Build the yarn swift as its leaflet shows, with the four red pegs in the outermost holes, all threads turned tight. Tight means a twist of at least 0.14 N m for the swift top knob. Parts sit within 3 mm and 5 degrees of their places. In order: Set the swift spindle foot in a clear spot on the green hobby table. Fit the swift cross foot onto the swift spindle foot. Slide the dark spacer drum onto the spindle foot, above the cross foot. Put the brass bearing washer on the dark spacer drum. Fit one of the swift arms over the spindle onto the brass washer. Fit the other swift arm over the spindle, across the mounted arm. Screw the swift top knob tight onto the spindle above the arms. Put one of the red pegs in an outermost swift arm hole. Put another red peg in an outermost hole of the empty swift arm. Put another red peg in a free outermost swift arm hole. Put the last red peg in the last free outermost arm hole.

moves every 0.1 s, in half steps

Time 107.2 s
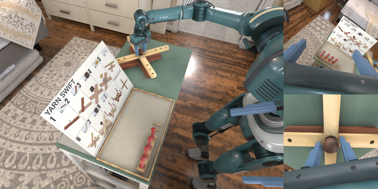C553 R503673458500600499427500431042e578614468 L546579283415550514504480598110e614596219

R500500500499390502500
R500500500500398500460
R500500500500438500460
R500500500500488500464
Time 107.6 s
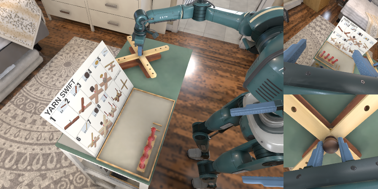C553 R503673458500600500486500401033e578613468 L546579283415550514504480598110e614596219

R500500500500542500500
R500500500500580500500
R500500500500598500500
R500500500502602501500
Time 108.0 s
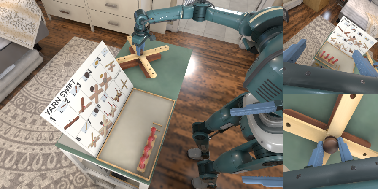C553 R503673458500600499442499419033e578614468 L546579283415550514504480598110e614596219

R500500500503600499500
R499500502501600498500
R499500502501602498500
R500500500503602499500
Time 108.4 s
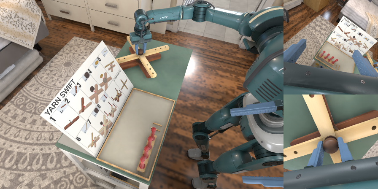C553 R503673458500600499402499480033e578615468 L546579283415550514504480598110e614596219

R501500498503600499500
R500500500501600498500
R500500500501600498500
R500500500501600498500
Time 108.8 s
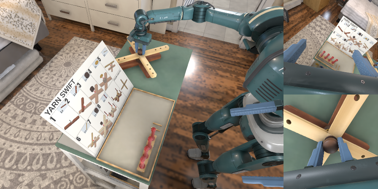C553 R503673458499600499414500552033e578616468 L546579283415550514504480598110e614596219

R501500498501600498500e498498499
R501500498501602498500
R500500500501600498500
R502500501501600498500
